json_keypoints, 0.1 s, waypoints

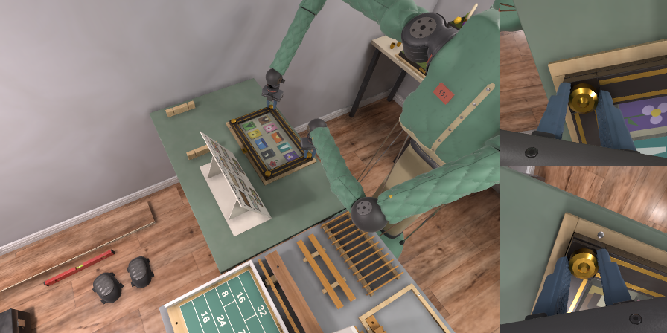R 364 -742 48, 0 0 -100, -56 83 0, 29. L 369 -346 48, 0 0 -100, 90 -43 0, 29. Base. Camera 1063 297 1267, -27 -49 -83, -88 47 1
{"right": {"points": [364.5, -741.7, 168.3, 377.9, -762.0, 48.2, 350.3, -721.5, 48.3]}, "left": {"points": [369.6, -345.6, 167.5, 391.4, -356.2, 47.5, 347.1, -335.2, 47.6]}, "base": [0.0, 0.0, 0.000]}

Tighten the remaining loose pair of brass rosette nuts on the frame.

{"right": {"points": [365.4, -741.4, 167.7, 359.5, -760.1, 47.8, 371.1, -723.0, 47.7]}, "left": {"points": [367.8, -346.5, 168.8, 372.1, -365.4, 48.8, 363.4, -327.2, 48.9]}, "base": [0.1, 0.0, 0.000]}
